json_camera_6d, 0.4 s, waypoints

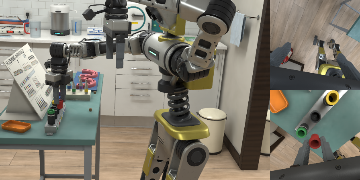R -309 41 1452, -5 95 30, 52 -24 82, 26. L -62 -91 1051, -5 95 30, -30 -30 90, 110. Base. Camera 626, 5 -95 -30
{"right": {"position": [-0.309, 0.041, 1.452], "rotation": [-0.850, -0.199, 0.487, 0.524, -0.236, 0.818], "gripper": 0.026}, "left": {"position": [-0.062, -0.091, 1.051], "rotation": [-0.954, 0.048, -0.297, -0.297, -0.305, 0.905], "gripper": 0.110}, "base": [0.000, 0.000, 0.000]}

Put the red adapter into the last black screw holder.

{"right": {"position": [-0.344, 0.027, 1.485], "rotation": [-0.850, -0.200, 0.488, 0.525, -0.237, 0.818], "gripper": 0.000}, "left": {"position": [-0.062, -0.091, 1.051], "rotation": [-0.954, 0.048, -0.297, -0.298, -0.304, 0.905], "gripper": 0.110}, "base": [0.000, 0.000, 0.000]}
